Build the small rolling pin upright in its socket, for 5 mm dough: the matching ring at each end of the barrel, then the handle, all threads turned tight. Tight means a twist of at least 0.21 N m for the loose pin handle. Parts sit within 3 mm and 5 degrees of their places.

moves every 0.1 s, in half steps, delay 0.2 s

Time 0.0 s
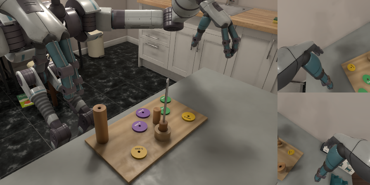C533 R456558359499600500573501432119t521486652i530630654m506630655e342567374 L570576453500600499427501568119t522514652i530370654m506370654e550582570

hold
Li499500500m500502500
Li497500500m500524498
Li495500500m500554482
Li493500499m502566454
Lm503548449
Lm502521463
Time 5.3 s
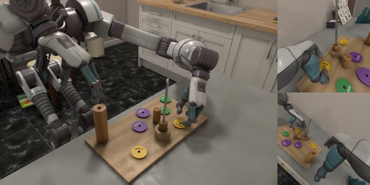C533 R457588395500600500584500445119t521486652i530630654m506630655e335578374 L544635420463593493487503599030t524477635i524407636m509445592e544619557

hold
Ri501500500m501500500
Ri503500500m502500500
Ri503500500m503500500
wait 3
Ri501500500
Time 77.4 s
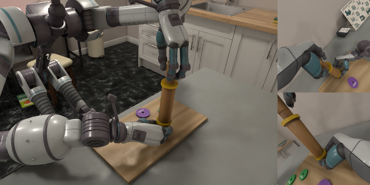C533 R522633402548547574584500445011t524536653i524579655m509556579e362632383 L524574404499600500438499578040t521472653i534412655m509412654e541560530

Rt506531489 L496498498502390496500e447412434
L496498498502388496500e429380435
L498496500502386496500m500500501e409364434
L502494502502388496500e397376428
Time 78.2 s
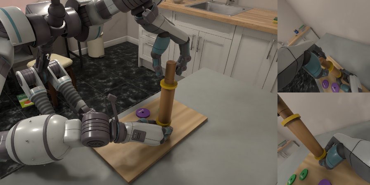C533 R522633403548547574584500445011t524536653i524579655m509556579e362632383 L523575404499600500418499443040t521472653i534412655m509412655e510523502

L500494500500426498500e391462437
L502494498500438498500e401478440
L504496496502454498500e416496444
L504494496500474498500e446500460
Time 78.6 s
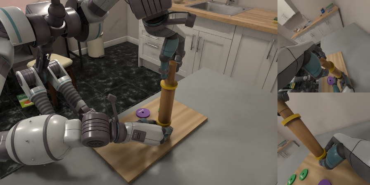C533 R522633403548547574584500445011t524536653i524579655m509556579e362632383 L524574404500600500464500407040t521472653i534412655m509412655e488515489

L500498498500490500500
Rt505530489
hold
L500500500t500499500i500502500m500502500
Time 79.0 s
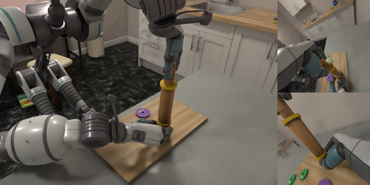C533 R522633403548547574584500445011t524536653i524579655m509556579e361632383 L524574404500600500472500404040t521472653i534412655m509412655e481515484

Lt500496500i500505500m500505500
Lt500495500i500506500m500506500
Li500506500m500506500
Lt500496500i500506500m500506499
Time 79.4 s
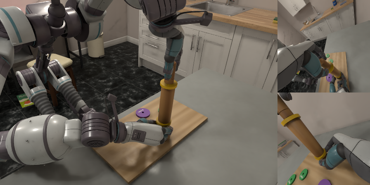C533 R522633403548547574584500445011t524536653i524579655m509556579e361632383 L524574404500600500472500404030t522468653i534417655m509417655e481515484

Lt500496500i500506500m500506500
Li500506500m500506500
Lt500501500i500501500m500505500
Lt500496499i499503499m500502499
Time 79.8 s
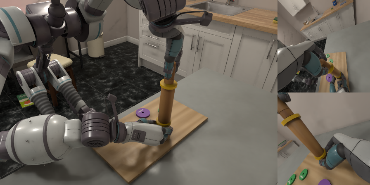C533 R522633402548547574584500445011t524536653i524579655m509556579e361632383 L524574404500600500472500404023t522466653i534422655m509424655e481515484

Lt501483496i498509497m500506497
Lt502475493i498512496m499509495
hold
Li498513496m499510496
L498500502500512500500t502477493i498514496m500510496e507490514
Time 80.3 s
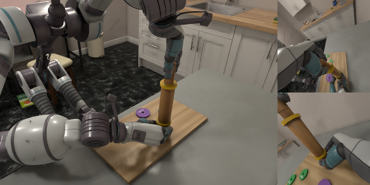C533 R522633402548547574584500445011t524536653i524579655m509556579e361632383 L524574404500600500472500404020t521464653i534423655m508425654e481515484

L496502504500530500500e523480531
L498504506500562500500e553472560
L500506504500592502500t503473491i497515495m500511495e588478586
L500506502500610502500t503470490i497517494m499513494e616500601
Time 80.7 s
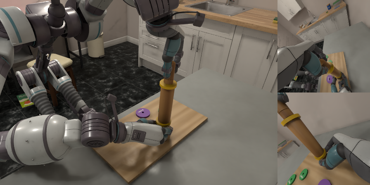C533 R522633403548547574584500445011t524536653i524579655m509556579e362632383 L524574404500600501450500413019t521464653i534423655m509425654e487512491

L500506500498614502500t503469489i497518494e629526607
L500504500498614502500e625544605
L500506500498612502500e610550601
L498506500498610502500e612578595
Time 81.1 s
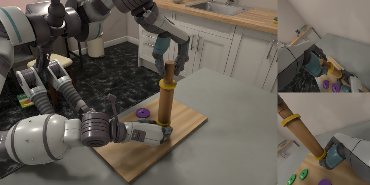C533 R522633403548547574584500445011t523536653i524579655m509556579e361632383 L523574404500600501401501488019t522463653i534423655m508425654e511515511

L498506500498610504500e612608585
L504506502498608504500e593604580
L504506502500608504500
Rt505530489i505470489 L500506502500604502500
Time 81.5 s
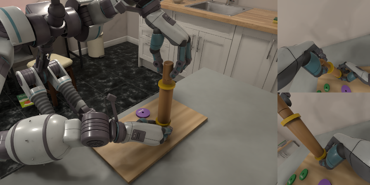C533 R522633403548547574584500445011t523536653i524579655m509556579e361632383 L523574404501600501422500562019t521463653i534423655m508425654e532533529

L500506500498596504500
L500506500498592504500e529560527
L502506500500590504500
Ri501469487 L502506500500588504500
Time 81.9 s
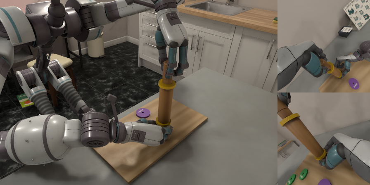C533 R522633402548547574584500445011t524537653i528580655m509556579e361632383 L523574404501600500481500598019t522463653i534423655m508425654e540546539

Re502498500 L500504498500588504500e508590456
L498504498500592502500e499612426
Ri505470489 L500504498502588502500e482606403
L502504502502570502500
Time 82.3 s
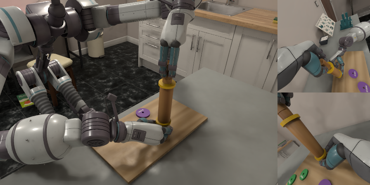C533 R522632403548547574584500445011t522536653i523579655m509556579e361632382 L524574404501600499544501590019t521463653i534423655m508425654e542564531

L500504504502548502500
L500504506504524502500
L498504502
L500504500502502500500
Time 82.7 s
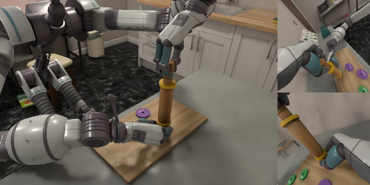C533 R522632403548547574584499445011t522536653i523579655m509556579e361631383 L524574405500600499568501573019t521464653i534423655m508426654e539572520

hold
hold
L500502500502498500500t502478493i498513495m500509496
L498502498502494500500t500494499i499504499m500503499
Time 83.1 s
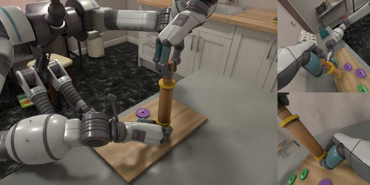C533 R522632403548547574584499445011t522536653i523579655m509556579e361631383 L524574405500600499569501572019t521464653i534423655m508426654e539572520

L498502496500480500500t500501500i500499500m500499500
L496502496500464500500
L498502498502440498500t501500500i500499500m500499500
L498502500500418498500t501500500i500499500m500499500e520478555
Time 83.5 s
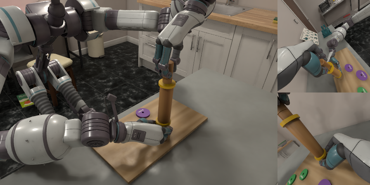C533 R522632403548547574584500445011t522536653i523579655m509556579e361631383 L523574404500600500553500585023t521466653i535422655m508424654e540572522

L498500500498408500500t501502500i500496500m500497500
L498500502498406500500t501505500i499492500m500492500
L498500500498406498500t501509499i499491499m500488499
L500500498498406498500t500505500m501491500
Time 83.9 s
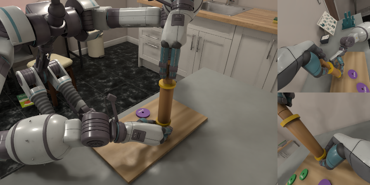C533 R522632403548547574584500445011t522536653i523579655m509556579e361631383 L523574405500600501498499600029t521469653i534418655m508420654e543566532

L498500498500404498500t500501500m501496500
L498498500500396498500
L500498500500390498500t500498500m500501500
L498500498502388498500i500501500e451424434
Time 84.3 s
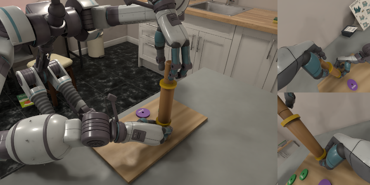C533 R522632403548547574584500445011t523536653i523579655m509556579e361631383 L523574405499600500433499574041t522473653i534412654m509411654e540558528

L498500498502388496500e431380437
L498496500504388496500e411360436
L500494500502388496500e407394424
L502496500502388496500e400416418
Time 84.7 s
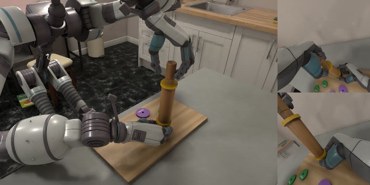C533 R522632403548547574584500446011t523536653i523579655m509556579e362632382 L523575404498600500400498502039t522472653i534413654m509412654e527538515

L502502500504392498500e386418419
L502496500504404498500e381420427
L500492500502416498500e385438433
L500494500500424498500e389458435
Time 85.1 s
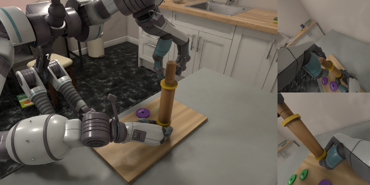C533 R522632403548547574584500446011t523536653i523579655m509556579e362632382 L523575404499600500432499427039t522472653i534413654m509412654e505521499

L504496498500436498500e401478438
L508496496502452498500e416494444
L506496496502474498500e444500462
L502498498500490498500
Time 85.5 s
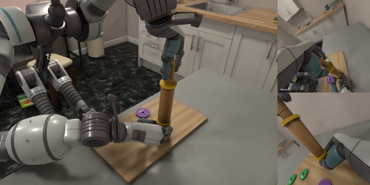C533 R522632403548547574584500445011t523536653i523579655m509556579e361632383 L524574404499600500466500406039t522472653i534413654m509412654e485515486

Rt504530489
hold
hold
Lt499496500i500504500m500504500
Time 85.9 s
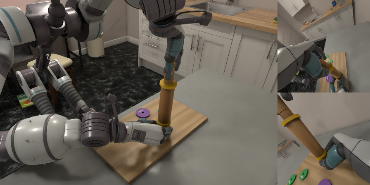C533 R522632403548547574584500445011t522536653i523579655m509556579e361632383 L524574404500600500470500404039t522472653i534413654m509412654e482515485

hold
Lt500496500i500504500m500504500
Lt500496500i500504500m500504500
Lt500496500i500504500m500504500
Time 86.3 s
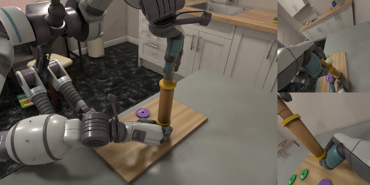C533 R522632403548547574584500445011t522536653i523579655m509556579e361632382 L524574404500600500470500405032t521468653i534416654m509416654e482515485

Lt500496500i500504500m500504500
Lt500496500i500504500m500504500
Lt500501500i500504500m500499500
Li500504500
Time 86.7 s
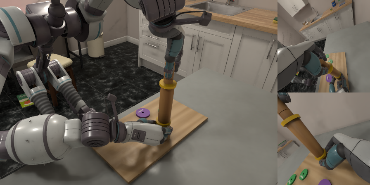C533 R522632403548547574584500445011t522536653i523579655m509556579e361632383 L524574404500600500470500405024t521465653i534422654m509420655e482515485

Lt500499500i500499500m500501500
Lt501488498i499503499m500506499
Lt502480495i499507498m500509497
Lt501484496i499507498
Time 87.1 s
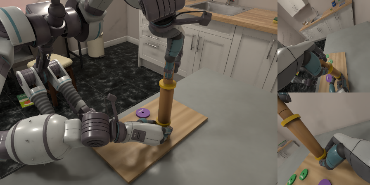C533 R522632403548547574584500445011t522536653i523579655m509556579e361632383 L524574404500600500470500405023t522465653i533423654m509420655e482515485

L500500500500502500500t501483495i499508497m499510496
L498502500500514500500t501480494i498509497m499512496e509492512
L494504504500530502500e525482531
L494504504500560502500t502478493m500512495e555476560
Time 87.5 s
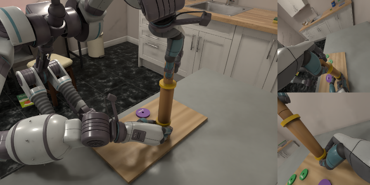C533 R522632403548547574584500445011t522536653i523579655m509556579e361632382 L524574404500600500463500407019t522462653i533425654m509420654e483514486

L498506502500592502500t502475492i499510497m500513495e590484586
L498506500500610502500t502473490i498512496m499515494e616504601
L498506500498614502500t501471489m499515493e623522605
L500506500498614502500i498512496e621540607
